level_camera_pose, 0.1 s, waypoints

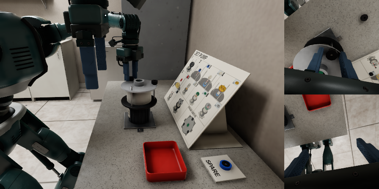R -91 100 345, 0 100 1, 7 1 -100, 110. L -46 221 699, 0 100 0, 64 0 77, 37. Base. Camera 404, 0 40 92, 100 0 0
R477525336500600501507501400110 L488555425500600500564500577037 B500500500

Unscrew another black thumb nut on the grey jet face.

R477525336500600500507500400110 L488555425500600500563500577000
